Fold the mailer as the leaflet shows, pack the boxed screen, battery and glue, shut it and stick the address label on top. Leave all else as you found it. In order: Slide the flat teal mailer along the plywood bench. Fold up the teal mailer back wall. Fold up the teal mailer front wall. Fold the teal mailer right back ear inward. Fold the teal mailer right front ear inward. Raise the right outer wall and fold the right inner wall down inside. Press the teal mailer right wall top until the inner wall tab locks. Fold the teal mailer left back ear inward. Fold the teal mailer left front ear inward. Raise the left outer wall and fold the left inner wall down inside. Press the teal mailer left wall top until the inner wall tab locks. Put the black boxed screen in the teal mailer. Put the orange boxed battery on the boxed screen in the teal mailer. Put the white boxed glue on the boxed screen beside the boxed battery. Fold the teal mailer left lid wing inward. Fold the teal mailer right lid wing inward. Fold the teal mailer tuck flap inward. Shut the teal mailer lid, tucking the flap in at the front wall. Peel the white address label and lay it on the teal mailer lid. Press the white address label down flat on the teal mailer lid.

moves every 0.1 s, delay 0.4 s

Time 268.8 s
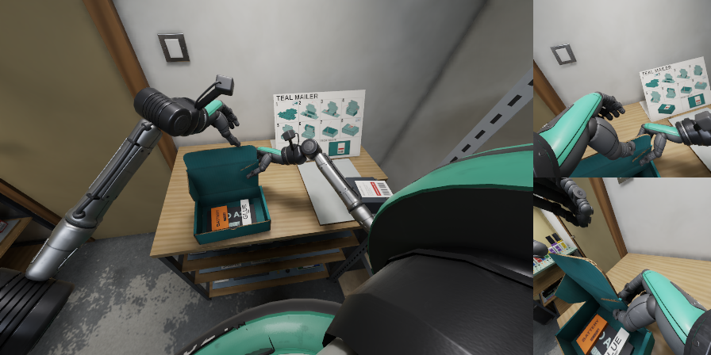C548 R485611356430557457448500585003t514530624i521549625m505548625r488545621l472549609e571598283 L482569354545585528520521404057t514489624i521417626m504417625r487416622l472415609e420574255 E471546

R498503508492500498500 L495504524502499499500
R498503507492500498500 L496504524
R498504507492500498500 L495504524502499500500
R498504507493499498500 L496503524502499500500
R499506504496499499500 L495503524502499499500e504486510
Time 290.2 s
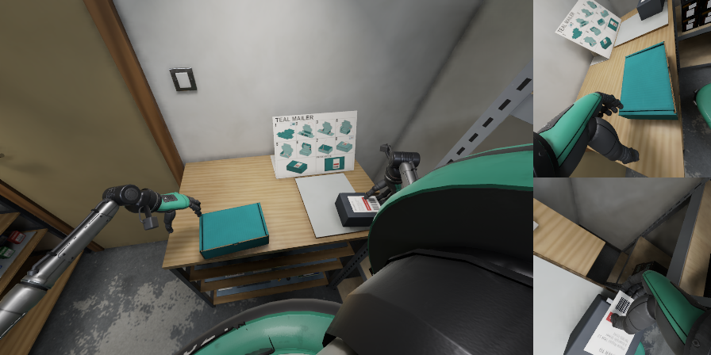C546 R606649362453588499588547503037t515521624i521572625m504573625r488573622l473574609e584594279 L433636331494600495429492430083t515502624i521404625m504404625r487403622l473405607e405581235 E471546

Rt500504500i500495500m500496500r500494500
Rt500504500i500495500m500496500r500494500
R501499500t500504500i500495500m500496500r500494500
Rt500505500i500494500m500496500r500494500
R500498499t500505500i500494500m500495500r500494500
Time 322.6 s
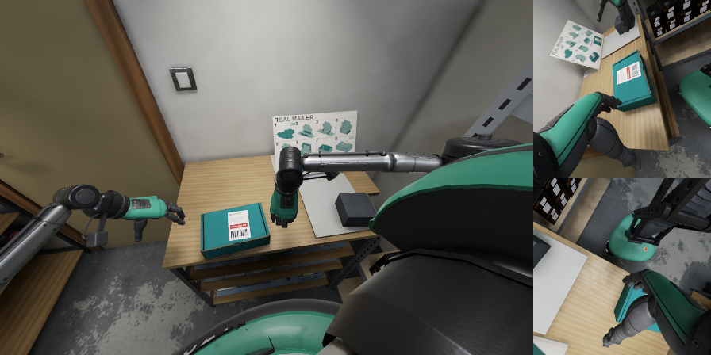C546 R517622337499574567501567426096t515488623i521606624m504606626r487607621l473601604e594556310 L424624316488599499417489446096t515512623i521394624m504393625r487394622l472396602e395576224 E471546

hold
hold
hold
hold
hold
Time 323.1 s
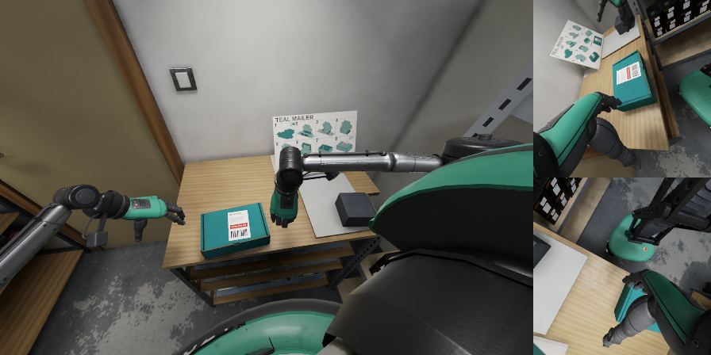C546 R517622337499574567501567426096t515488623i521606624m504606626r487607621l473601604e594556310 L424624316488599499417489446096t515512623i521394624m504393625r487394622l472396602e395576223 E471546

hold
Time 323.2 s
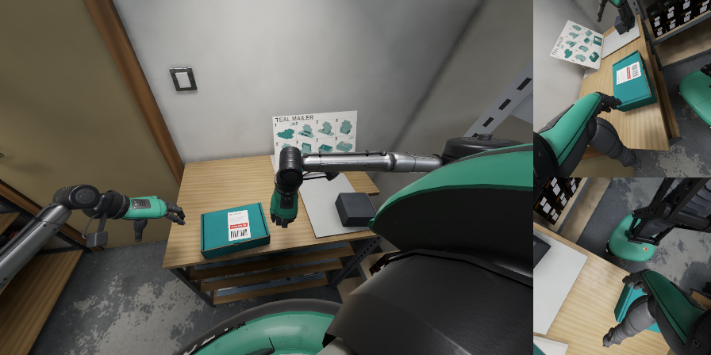C546 R517622337499574567501567426096t515488623i521606624m504606626r487607621l473601604e594556310 L424624316488599499417489446096t515512623i521394624m504393625r487394622l472396602e395576224 E471546

hold
hold
hold
hold
hold
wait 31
done
